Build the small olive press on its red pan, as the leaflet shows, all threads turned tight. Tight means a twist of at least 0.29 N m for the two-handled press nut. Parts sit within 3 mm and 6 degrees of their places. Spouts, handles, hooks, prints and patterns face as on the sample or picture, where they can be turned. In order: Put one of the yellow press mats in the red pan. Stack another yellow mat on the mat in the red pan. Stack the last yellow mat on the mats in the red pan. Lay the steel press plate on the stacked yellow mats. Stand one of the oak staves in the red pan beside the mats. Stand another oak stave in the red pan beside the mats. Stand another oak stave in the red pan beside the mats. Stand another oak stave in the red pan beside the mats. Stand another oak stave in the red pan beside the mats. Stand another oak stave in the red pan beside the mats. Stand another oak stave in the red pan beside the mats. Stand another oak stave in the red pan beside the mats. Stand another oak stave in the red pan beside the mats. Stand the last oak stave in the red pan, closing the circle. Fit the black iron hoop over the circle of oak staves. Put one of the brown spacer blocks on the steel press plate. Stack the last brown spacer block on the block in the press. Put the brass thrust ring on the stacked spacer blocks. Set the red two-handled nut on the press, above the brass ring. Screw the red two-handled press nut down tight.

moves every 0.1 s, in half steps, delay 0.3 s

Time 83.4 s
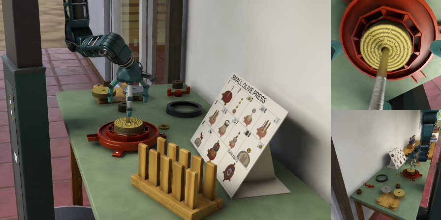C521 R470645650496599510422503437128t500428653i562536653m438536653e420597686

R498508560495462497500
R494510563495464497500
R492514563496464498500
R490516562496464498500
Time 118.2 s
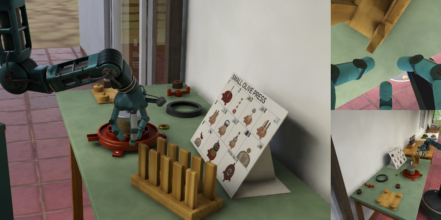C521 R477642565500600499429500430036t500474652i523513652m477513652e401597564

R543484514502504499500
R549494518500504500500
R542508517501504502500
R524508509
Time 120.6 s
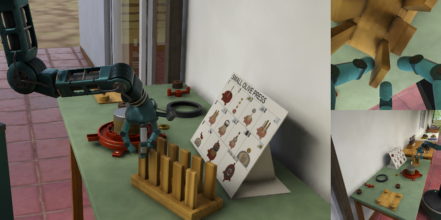C521 R485652565500600500424500435036t500474652i523513652m477513652e407597563

R500500500t500505500i496498500m504498500
Rt500505500i496498500m504498500
Rt500505500i496498500m504497500
Rt500502500i496498500m505497500
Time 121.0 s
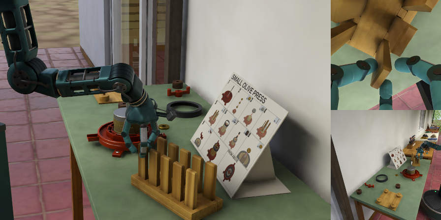C521 R485652565500600500424500435027t500479652i519511652m481511652e407597563

Rt500499500i500500499m505497500
Ri501500500m506497500
Rt500509496i492495496m508495495
Rt500522489i476486486m521488485
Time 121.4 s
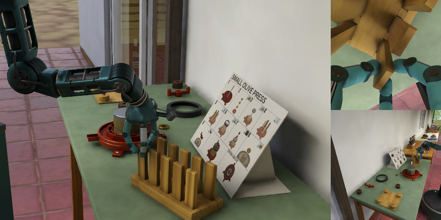C521 R485652565500600500424500435019t500483653i516509653m484509653e407597563

Rt500532481i466480473m531482472
Rt500534477i469482473m532481471
R500498500t500534478i471484473m530483472
R500484500i473484475m528484474
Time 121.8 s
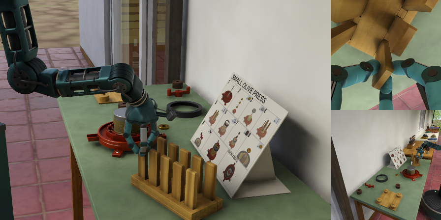C521 R485652565500600500424500435011t500483653i511506650m490506651e407597563

R500470500
R500464500
R500468500
R500482500
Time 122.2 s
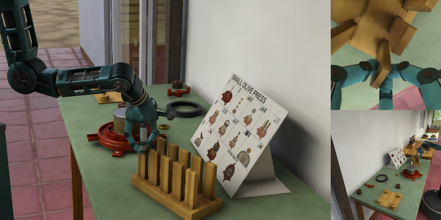C521 R485652565500600500424500435005t500481653i506504648m494503649e407597563

hold
hold
R500494528499496498500
R499488558499492498500
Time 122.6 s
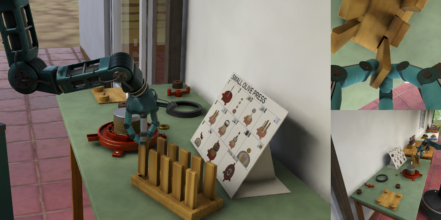C521 R485645565500600500424500435005t500481653i506504648m494503649e407596563

R499484586499488498500
R501482601501486497500t500535477i474484475m527483474
R505482608502484499500i474483475m527483475
R508484609503484501500i474483475m527483475
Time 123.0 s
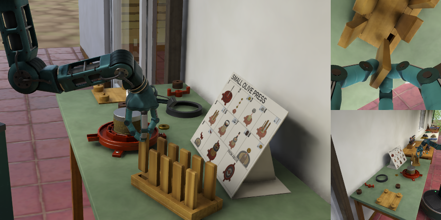C521 R485643572501600499426500433005t500481653i506504648m494503649e407597564

R510488610503486501500i474483476m526483475
R510490610502486499500i474483476m526483475
R512492609502486499500i474483476m526483475
R514494608502486499500i474483476m526483475
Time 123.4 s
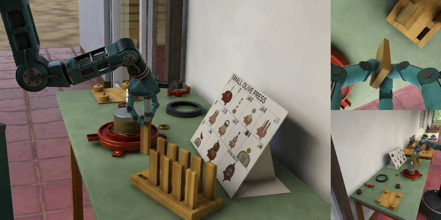C521 R486640595501600499434501425005t500481653i506504648m494503649e411596568

R515494609502486499500i475483476m526483475
R512492609503486498500i475483476m526482475
R509492608505486497500i475483476m526482475
R502494607504488495500i475483476m526482475
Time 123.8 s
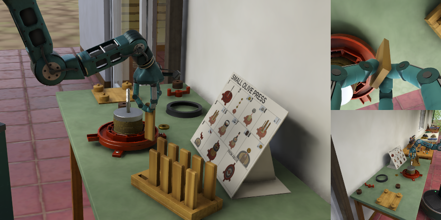C521 R489638619502600500442501418005t500481653i506504648m494503649e420593576

R488496607504486495500i475483476m526482475
R471496602504484495500i475482476m526482475
R450500589503482498500i475482476m526482476
R433506571499480503500i475482476m526482476
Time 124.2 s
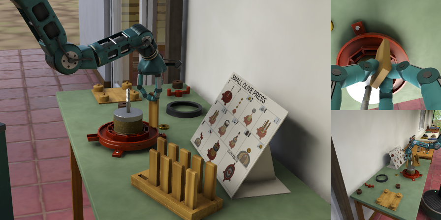C521 R491637643503600502451503413005t500481653i506504648m494503649e427588588

R438506545497484506500i475482476m525482476
R455504522494488506500i475482475m525482475
R476502507496494505500i475482475m525482475
R494500501i475482476m525482475
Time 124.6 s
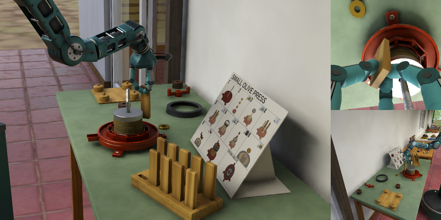C521 R481637663504600503464504407005t500481653i506504648m494503649e427585597

Rt500536476i475482476m525482475
Ri475482476m525481475
R499500498i476482476m525481475
R493508492i476482476m525481475
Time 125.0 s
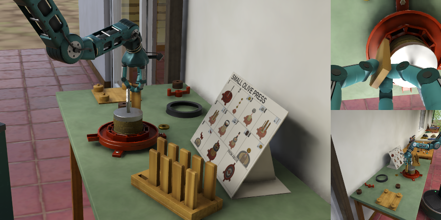C521 R474638666501600500468500405005t500481653i506504648m494503649e426585599

R490518487499498498500i476482476m525481475
R492520491i476482476m525481476
R498516497i476481476m525481476
R500516500i476481476m525481476
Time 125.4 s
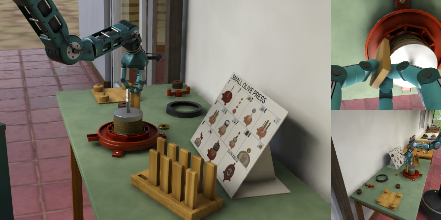C521 R474639665500600500468500405005t500481653i506504648m494503649e425585598

R500518500i476481476m525481476
R501524502i476481476m524481476
R500526500i476481477m524481476
R500516500i476481477m524481476
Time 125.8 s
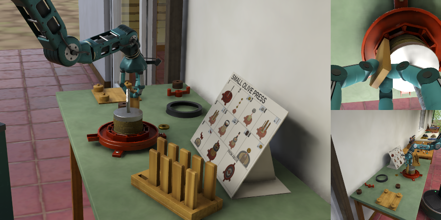C521 R473643664501600500469500405005t500481653i506504648m494503649e424586597

Ri476481477m524481476
Ri476481477m524481477
Ri477481477m524481477
Rt500528483i481486483m519486483
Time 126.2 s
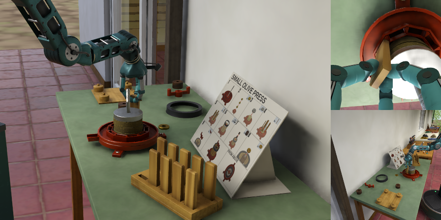C521 R473647664501600500469500405005t500481653i506504649m494503649e424586597

Rt500510495i493494495m507494495
Rt500499500i501500500m499500500
Rt500499500i501501500m499501500
Rt500499500i502501500m498501500
Rt500499500i502501500m498501500
Rt500496499i507504501m493504501
Rt500492499i514508502m486508502
Rt500494499i512507503m487507502
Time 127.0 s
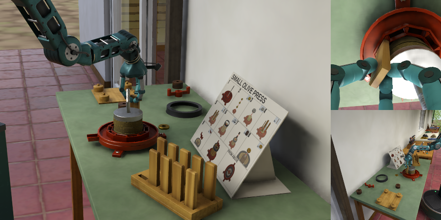C521 R473647664501600500469500405011t500478654i508505649m492505649e424586597

Rt500499500m491505502
R500496500t500502500i504502502
R500472500
R503446498
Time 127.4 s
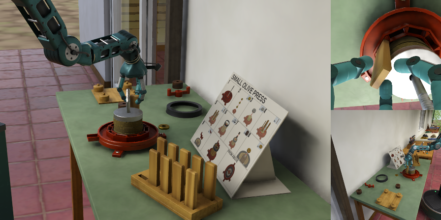C521 R473647664501600500469500405031t500471653i519511651m481511651e424586597

R521432488501492502500
R541430474499482503500
R555446452498480504500
R560468428498482504500
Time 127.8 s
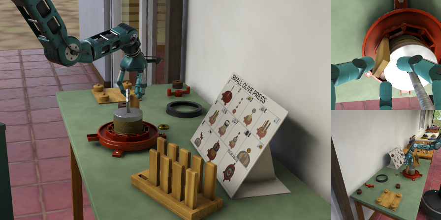C521 R474639664501600500470501405036t500473653i522513653m478513652e424586597

R552490410499482503500
R540504401500484500500
R529512398500484500500
R522514399498484501500
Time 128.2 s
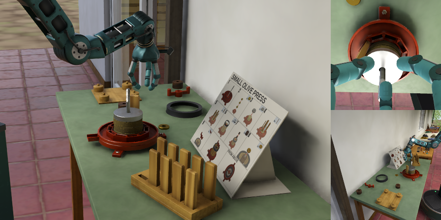C521 R486629651499600500484500401036t500473653i522513653m478513652e432584595

R522516399497486499500
R524518398497486499500
R523516396500486500500
R521516397500486500500
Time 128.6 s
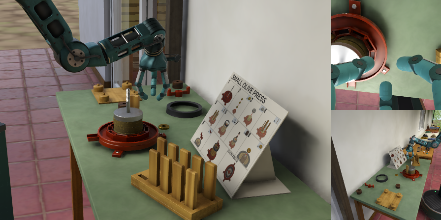C521 R491631632499600500495500400036t500473653i522513653m478513652e433586584

R519516397498486501500
R520516398498488501500
R521520400500488500500
R517522405500488500500
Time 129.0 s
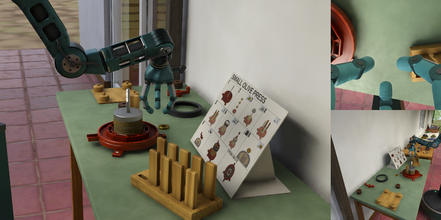C521 R497636606500600500507500400036t500473653i522513653m478513652e434588575

R513520427499490498500
R511514452499492498500
R505508476
hold
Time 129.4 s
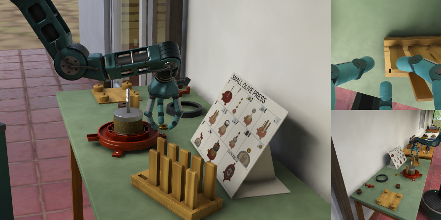C521 R500639587500600500515501401036t500473653i522513653m478513652e437587567

hold
hold
R502522499
R502544496498500501500
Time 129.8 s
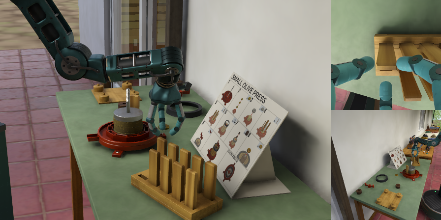C521 R502641580500600500519500402036t500473653i522513653m478513652e439586564

R501548497
R501542502
R501524502
R500506500
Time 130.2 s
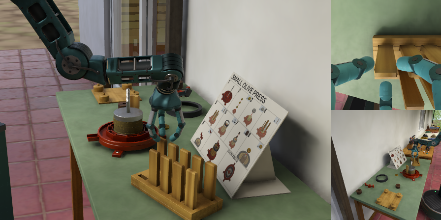C521 R502648580500600499519499402036t500473653i522513653m478513652e439586564

hold
hold
Rt500506500i495497500m504498501
hold
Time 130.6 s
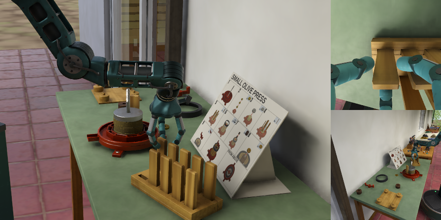C521 R502652580500600499519499402036t500473653i522513653m478513652e440585564

Rt500506500i495497500m504498500
Rt500506500i495497500m505497500
Rt500505500i495497500m505497500
Rt500505500i495497500m505497500
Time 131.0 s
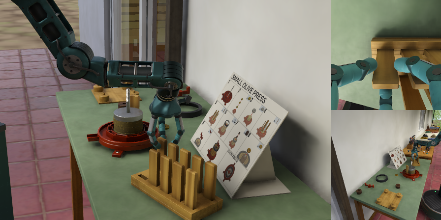C521 R502652580500600499519499402027t500478653i518511653m480511653e440585564

Rt500506500i495497500m506497500
Rt500501499i494497499m501499499
Ri494496499
Rt500499499i493496499
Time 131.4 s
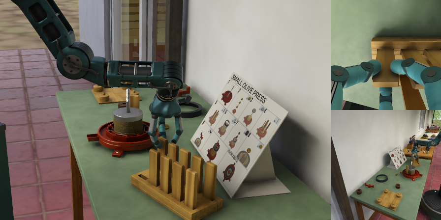C521 R502652580500600499519499402017t500484653i514508653m484509654e440585564

Rt500507498i491495495m512493495
Rt500519491i478487483m527485484
Rt500529482i467481469m538478470
R500500500t500527481i466480466m541476465
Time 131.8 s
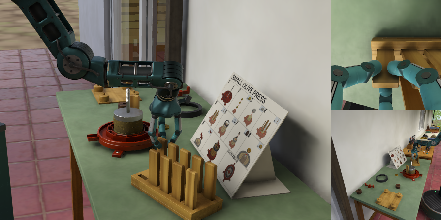C521 R502652580500600499519499402014t500485652i510506654m483510654e440585564

R500492500i468482469
R501476502t500523483
R501466502
R500466500
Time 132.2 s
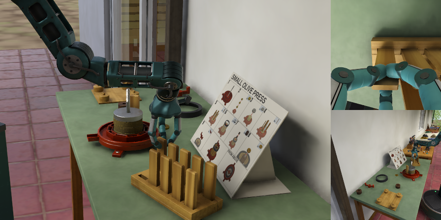C521 R502652580500600499519499402005t500494649i506503650m484509653e440585564

R500474500
hold
hold
R500500500
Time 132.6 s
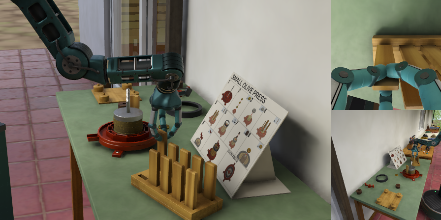C521 R502645580500600499519499402005t500494649i506503650m484509653e439586564

hold
R493496511
R480492530
R463488552500502500500
R450486569
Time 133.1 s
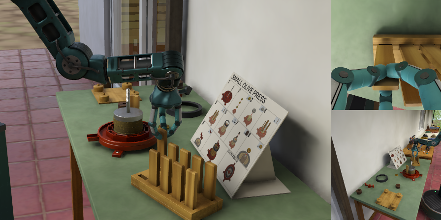C521 R502645580500600499519499402005t500494649i506503650m484509653e439586564

R441486578501502502500
R437486578501504502500
R436488577502504499500
R435490575502504499500
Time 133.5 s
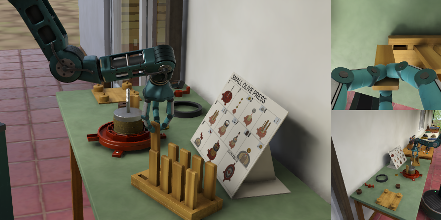C521 R495642590500600499518499402005t500494649i506503650m484509653e432589568

R435488575
R435488575500502500500
R434490573501504502500
R435492575
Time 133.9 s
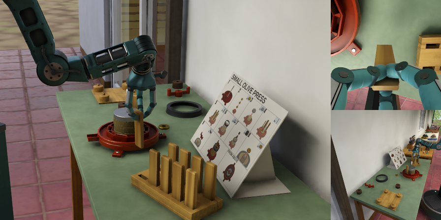C521 R481639607500600500515500401005t500494649i506503650m484509653e421593572

R437496576501504502500
R442500575
R452502569500502500500
R468504553502502499500
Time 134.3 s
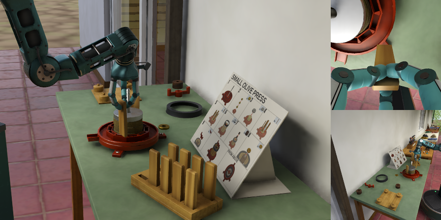C521 R466637624500600500513500401005t500494649i506503650m484509653e413595575

R482504533503502498500
R494502513
hold
hold
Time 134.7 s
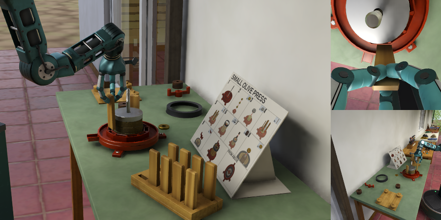C521 R456637637500600499511499401005t500494649i506503650m484509653e411595578

hold
R508506507495498503500
R514514513490498506500
R510518510490498503500
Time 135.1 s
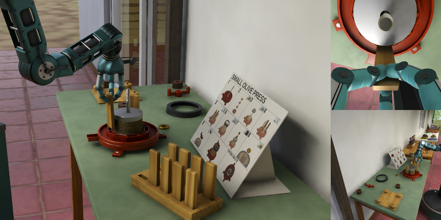C521 R455638640501600500510500401005t500494649i506503650m484509653e410595578

R505520504
R501518502
R499516498
R499522498
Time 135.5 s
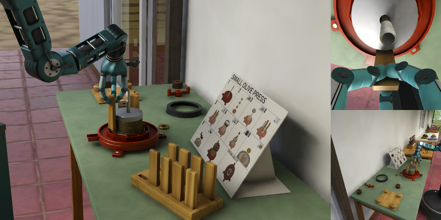C521 R457640642498600495512495401005t500494649i506503650m484509653e414594582

R500528500
R500520500
R500506500
hold
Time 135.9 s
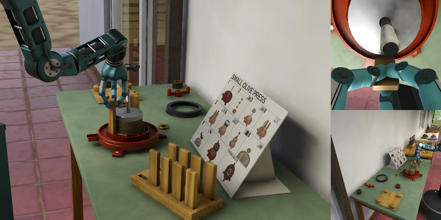C521 R457645642498600495512495401005t500494649i506503650m484509653e413594582

hold
Rt500519486i472484473m538478469
Rt500504496i488493489m522487485
Rt500487502i509505500m502499497
Rt500480504i517510502m494504499
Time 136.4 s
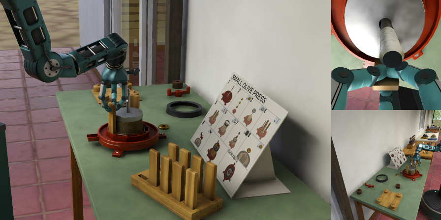C521 R457647642498600495512495401005t500494649i506503650m484509653e413594581

Rt500479504i519511503m493504499
Rt500487503i517510503m492504501
Rt500497500i506503501m497502500
Rt500501500i500500501
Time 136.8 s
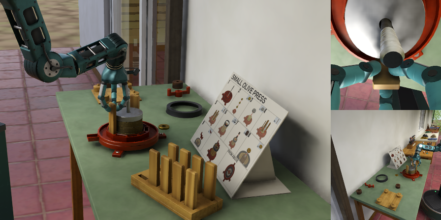C521 R457647642498600495512495401017t500484650i512507650m483510652e413594581

R500486500t500502500i497498500
R500462500m501500500
R509448488503498501500
R526450464504496500500
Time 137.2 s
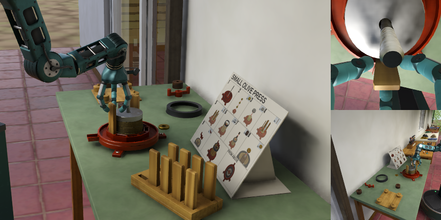C521 R457647642498600495512495401039t500473652i525514653m477513652e413594581

R542464441504496500500
R555484427503496501500
R561498421
R562504420500498500500
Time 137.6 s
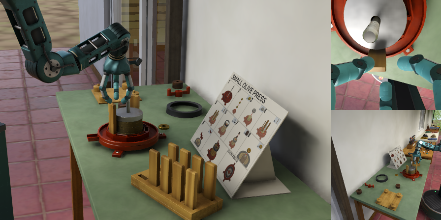C521 R461637637499600497514497401037t500473653i523513653m477513652e414594580

R561506421
R561506421
R561506421499498498500
R561506421
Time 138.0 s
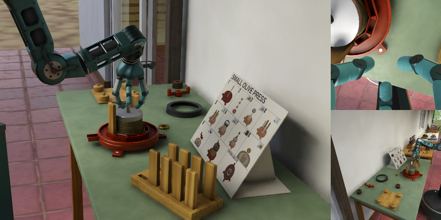C521 R474636619499600499516499401037t500473653i523513653m477513652e419593576

R561506418500498500500
R561504418
R560504419
R560506419499498498500
